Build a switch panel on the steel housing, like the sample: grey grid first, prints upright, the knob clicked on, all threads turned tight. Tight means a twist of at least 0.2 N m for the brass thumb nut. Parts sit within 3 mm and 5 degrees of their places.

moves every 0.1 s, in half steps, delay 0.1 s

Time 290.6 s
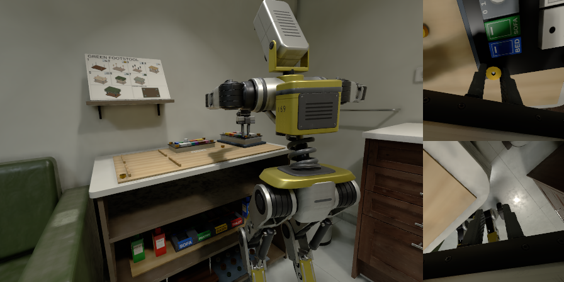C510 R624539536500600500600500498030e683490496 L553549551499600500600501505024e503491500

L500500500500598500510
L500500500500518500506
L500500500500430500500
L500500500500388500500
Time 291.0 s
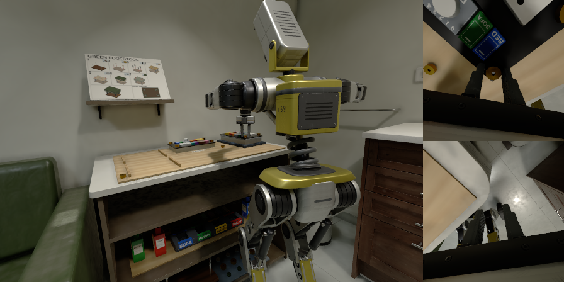C510 R624539536500600500600500498030e683490496 L553549551499600500595501469030e503491500

L500500500500382500500
L500500500500382500500
L500500500500382500500e498492499
L500500500500382500500
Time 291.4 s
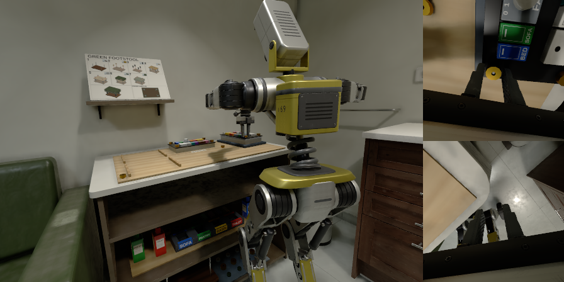C510 R624539536500600500600500498030e683490496 L553549551499600500590501543030e503491500

L500498500500398500470
L500500500500480500500
L500500500500568500500
L500500500500610500500
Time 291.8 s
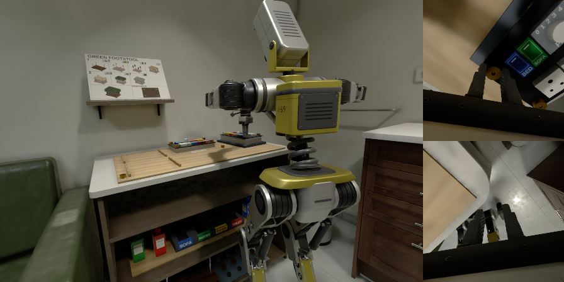C510 R624539536500600500600500498030e683490496 L553549551500600500558501581023e503490500

L500500500500618500500
L500500500500618500500
L500500500500618500500
L500500500500618500500
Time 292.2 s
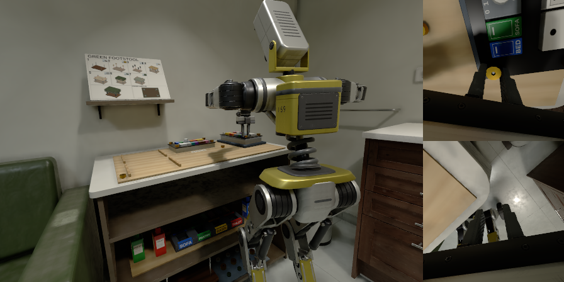C510 R624539536500600500600500498030e683490496 L553549551499600500598501519023e503490500

L500500500498602499510
L500500500500522500507
L500500500500434500500
L500500500500390500500
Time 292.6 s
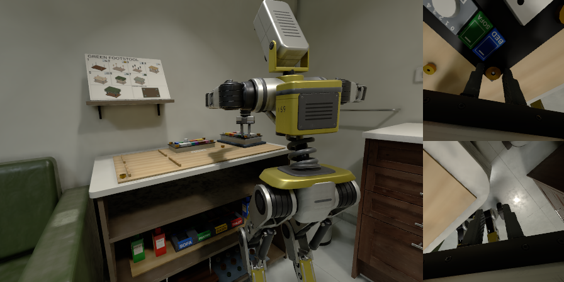C510 R624539536500600500600500498030e683490496 L553549551499600500595501469030e503491500

L500500500500382500500
L500500500500382500500
L500500500500382500500
L500500500502380501500
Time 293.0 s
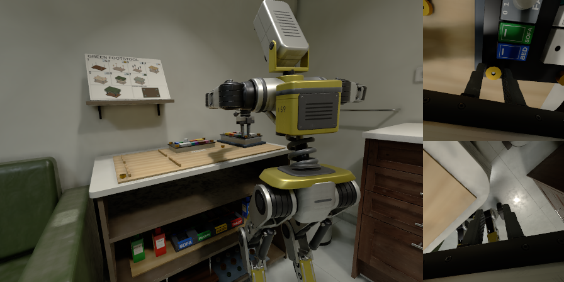C510 R624539536500600500600500498030e683490496 L553549551500600500585500552030e503491500

L500500500502396501470
L500498500500480500500
L500498500498568499500
L500498500500610500500
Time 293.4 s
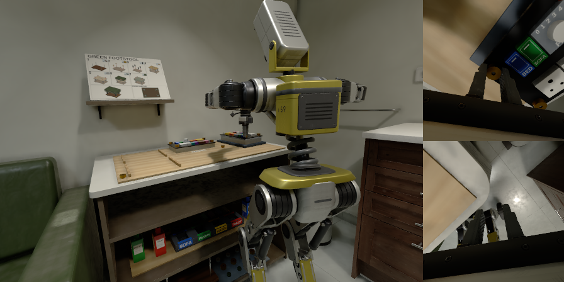C510 R624539536500600500600500498030e683490496 L553549551500600500551500586022e502491500

L500498500500618500500
L500498500500618500500
L500498500500618500500
L500498500500618500500
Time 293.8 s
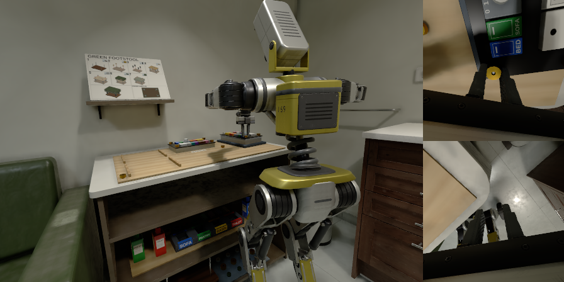C510 R624539536500600500600500498030e683490496 L553549551500600500600500508022e502491500

L500498500500602500510
L500498500500522500508
L500498500500434500500
L500498500500390500500
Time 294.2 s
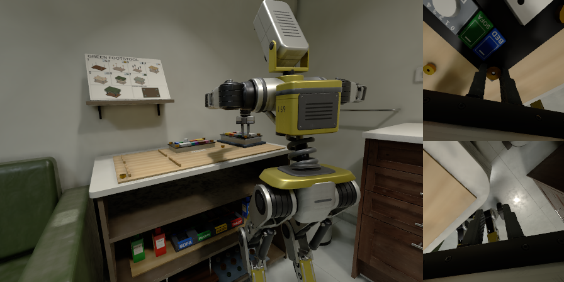C510 R624539536500600500600500498030e683490496 L553549551500600500595500469022e502491500

L500498500500382500500
L500498500500382500500
L500500500500382500500
L500502500500382500500
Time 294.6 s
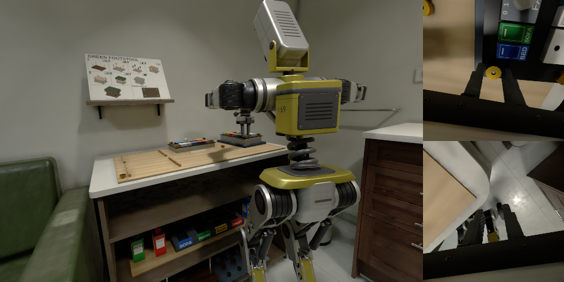C510 R624539536500600500600500498030e683490496 L553549551500600500585500552030e502491500

L500502500500396500470
L500500500500478500500
L500500500500568500500
L500500500500610500500
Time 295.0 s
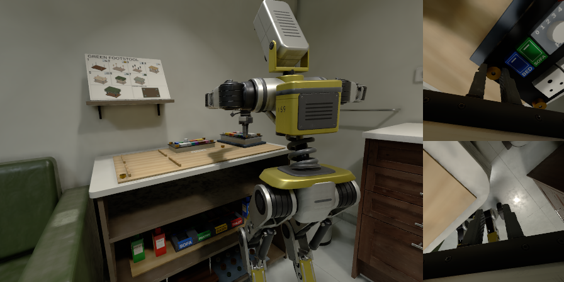C510 R624539536500600500600500498030e683490496 L553549551500600500558500581022e502491500

L500500500500618500500
L500500500500618500500
L500500500500618500500
L500500500500618500500
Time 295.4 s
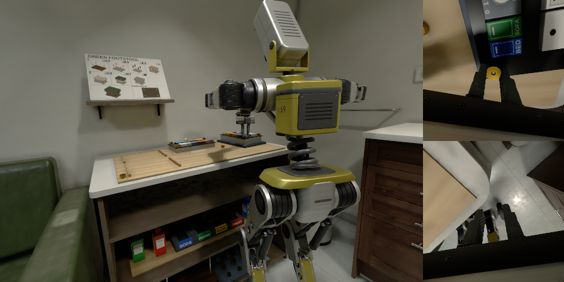C510 R624539536500600500600500498030e683490496 L553549551500600500600500508022e502491500

L500500500499610502500
L500500500499570502500
L500500500500526500500
hold
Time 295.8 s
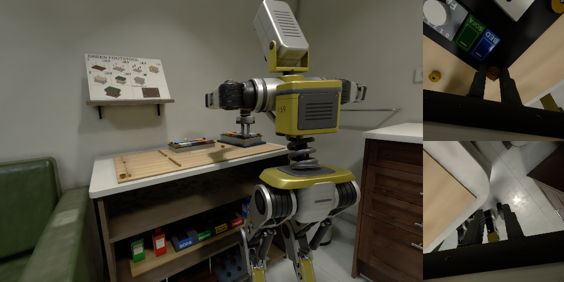C510 R624539536500600500600500498030e683490496 L553549551500600500586500448022e502491500

hold
L500500500500452500510
L500500500500402500508
L500500500500384500500
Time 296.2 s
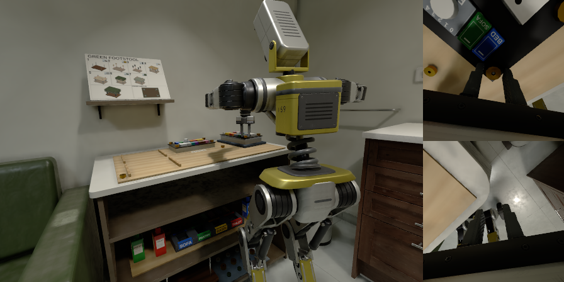C510 R624539536500600500600500498030e683490496 L553549551500600500595500468032e502491500

L500500500500382500500
L500500500500382500500
L500500500500382500500
L500500500500382500500
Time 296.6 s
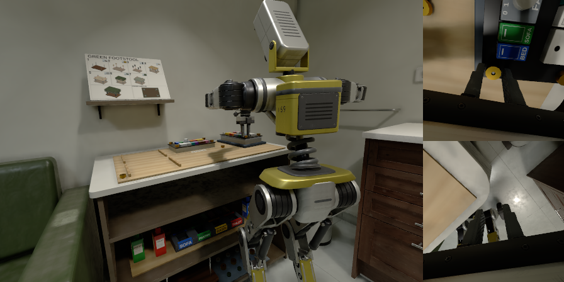C510 R624539536500600500600500498030e683490496 L553549551500600500585500553030e502491500

L500500500500398500470
L500500500500478500500
L500500500500566500500
L500500500500610500500
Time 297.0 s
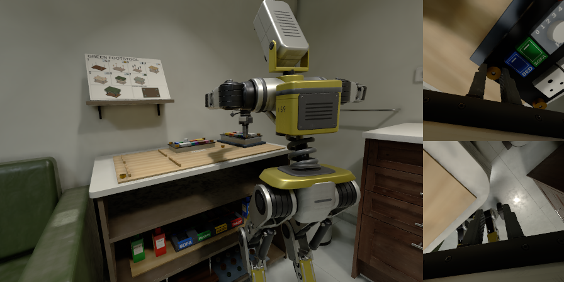C510 R624539536500600500600500498030e683490496 L553549551500600500558500581022e502491500

L500500500500618500500
L500500500500618500500
L500500500500620500500
L500500500500620500500
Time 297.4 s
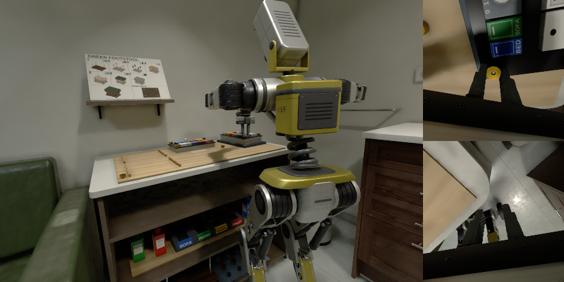C510 R624539536500600500600500498030e683490496 L553549551500600500600500508022e502491500

L500500500500602500510
L500500500500520500508
L500500500500432500500
L500500500500390500500
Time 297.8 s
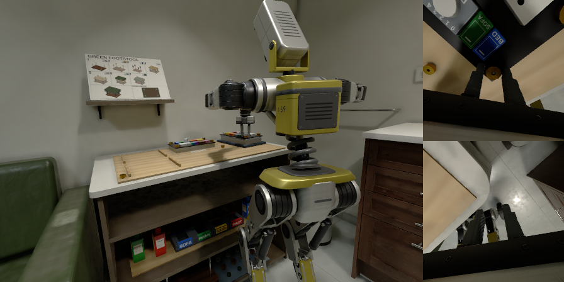C510 R624539536500600500600500498030e683490496 L553549551500600500595500469030e502491500

L500500500500382500500
L500500500500382500500
L500500500500382500500
L500500500500382500500
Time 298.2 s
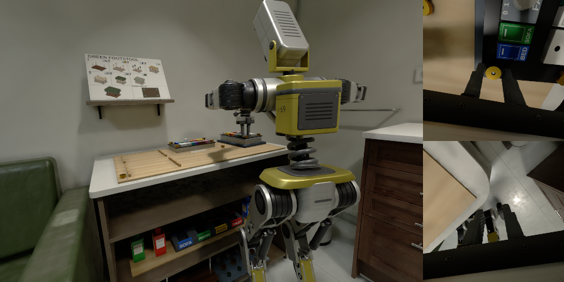C510 R624539536500600500600500498030e683490496 L553549551500600500585500553030e502491500

L500500500500398500470
L500500500500480500500
L500500500500566500500
L500500500500610500500
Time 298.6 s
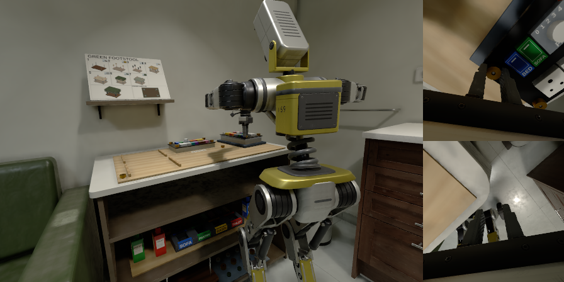C510 R624539536500600500600500498030e683490496 L553549551500600500558500581023e502491500

L500500500500618500500
L500500500500618500500
L500500500500618500500
L500500500500618500500
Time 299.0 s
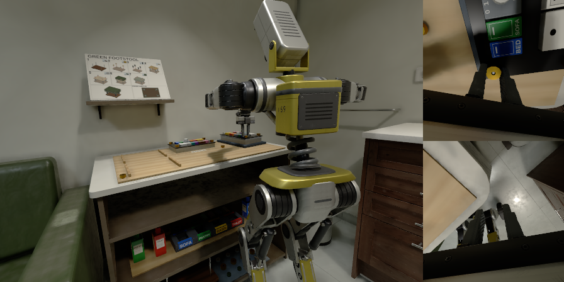C510 R624539536500600500600500498030e683490496 L553549551500600500600500508023e502491500

L500500500500602500510
L500500500500522500507
L500500500500434500500
L500500500500390500500
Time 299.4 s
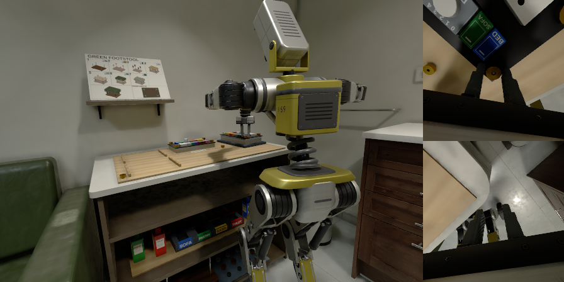C510 R624539536500600500600500498030e683490496 L553549551500600500595500469030e502491500

L500500500500382500500
L500500500500382500500
Re502500501 L500500500500382500500e502492501
L500500500500382500500
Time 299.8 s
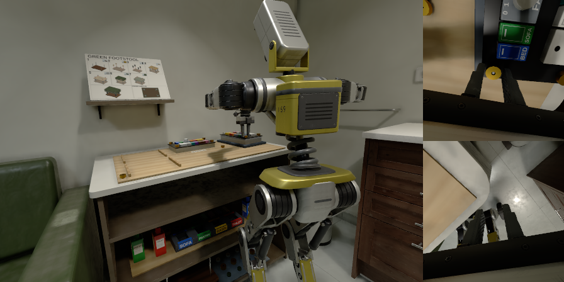C510 R624539536500600500600500498030e683490496 L553549551500600500585500553030e502491500

L500498500500398500470
L500500500500478500500
L500500500500566500500
L500500500500610500500
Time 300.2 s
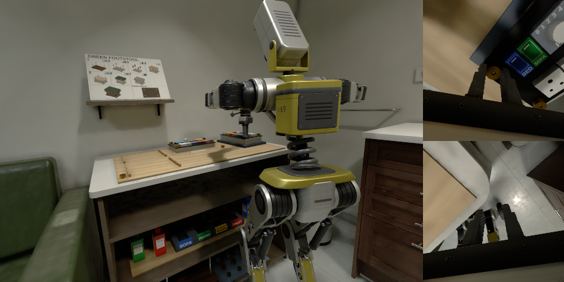C510 R624539536500600500600500498030e683490496 L553549551500600500558500581023e502490500

L500500500500618500500
L500500500500620500500
L500500500500620500500
L500500500500618500500
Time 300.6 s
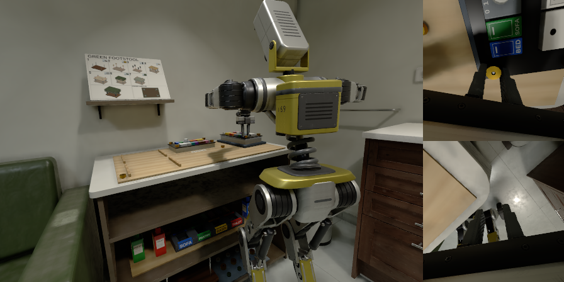C510 R624539536500600500600500498030e683490496 L553549551500600500598500519023e502491500

L500500500500610500500
L500500500500570500500
hold
L500500500500504500500
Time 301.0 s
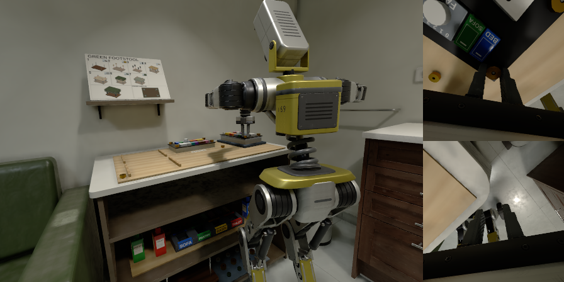C510 R624539536500600500600500498030e683490496 L553549551500600500585500448023e502491500

hold
hold
L500500500500450500510
L500500500500402500507
L500500500500384500500
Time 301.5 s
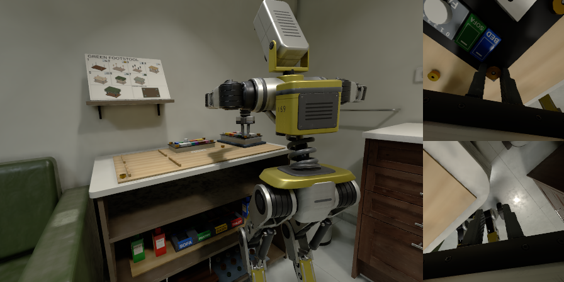C510 R624539536500600500600500498030e683490496 L553549551500600500587500450023e502491500

L500498500500382500500
L500498500499382502500
L500500500499382502500
L500502500500382500500
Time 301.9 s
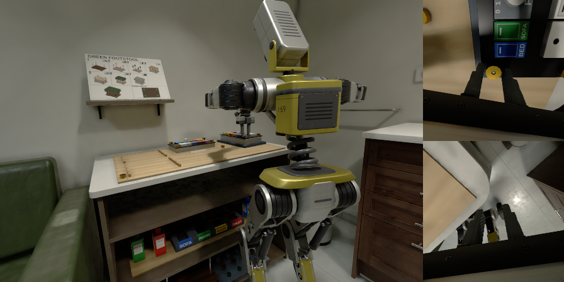C510 R624539536500600500600500498030e683490496 L553549551500600500590500543030e503491500

L500500500500398500470
L500500500500478500500
L500500500500566500500
L500500500500610500500
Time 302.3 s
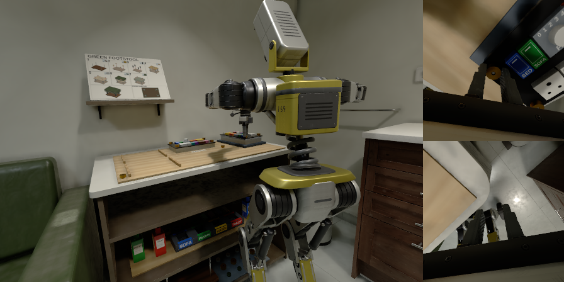C510 R624539536500600500600500498030e683490496 L553549551500600500551500586024e503491500

L500500500500618500500
L500500500500620500500
L500500500500620500500
L500500500500618500500
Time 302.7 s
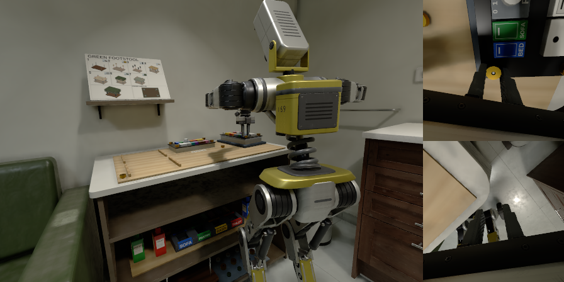C510 R624539536500600500600500498030e683490496 L553549551500600500598500519023e503491500

L500500500500610500500
L500498500500570500500
hold
L500498500500506500500
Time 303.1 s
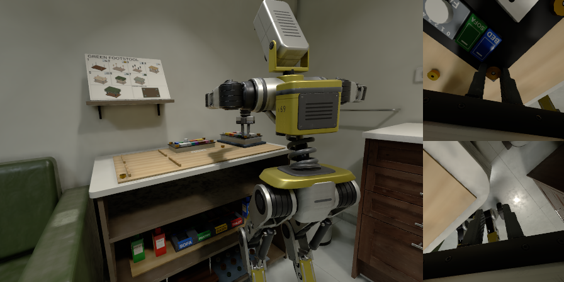C510 R624539536500600500600500498030e683490496 L553549551500600500586500449023e502491500

hold
L500498500500496500510
L500498500500460500507
L500500500500420500500
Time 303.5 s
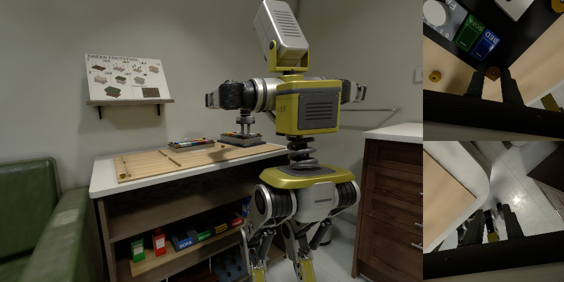C510 R624539536500600500600500498030e683490496 L553549551500600500585500448026e502491500

L500502500500400500500
L501502498500398500500
L501500498500396500500
L500500500500396500500
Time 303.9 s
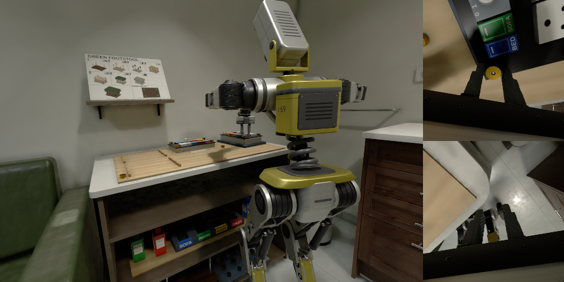C510 R624539536500600500600500498030e683490496 L553549551500600500599500513030e503491500

L500500500500396500500
L500500500500410500470
L500500500500482500500
L500500500500560500500
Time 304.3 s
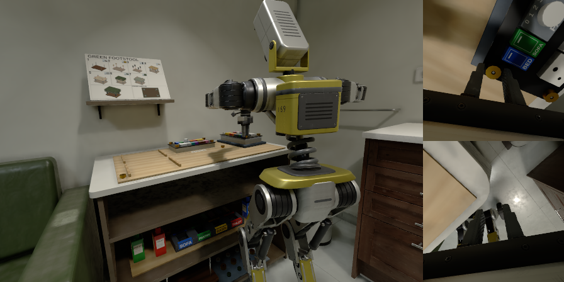C510 R624539536500600500600500498030e683490496 L553549551500600500570500572030e503491500

L500500500500598500500
L500500500500604500500
L500500500500606500500
L500500500500608500500
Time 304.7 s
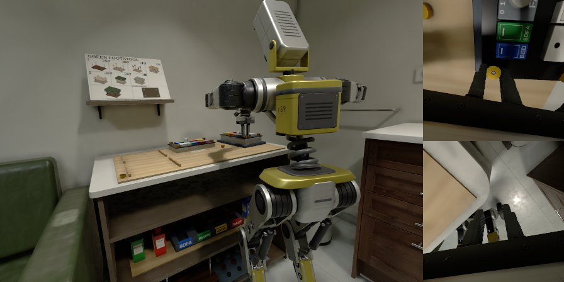C510 R624539536500600500600500498030e683490496 L553549551500600500595500530022e502491500

L500500500500608500500
L500500500498600499500
L500500500498564499500
L500500500500526500500
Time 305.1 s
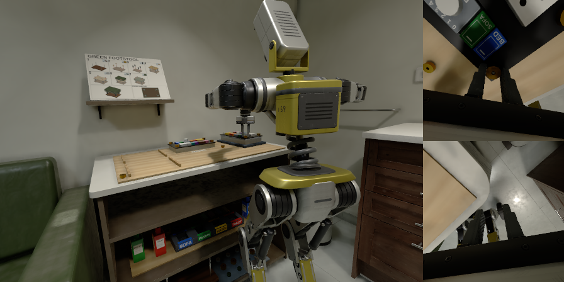C510 R624539536500600500600500498030e683490496 L553549551500600500590500456024e503491500

hold
hold
L500500500500456500510
L500500500500414500508
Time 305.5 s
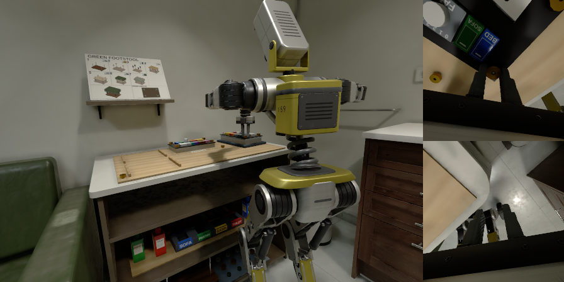C510 R624539536500600500600500498030e683490496 L553549551500600500584500446022e503491500

L500500500500396500500
L500500500500396500500
L500500500500396500500
L500500500500396500500
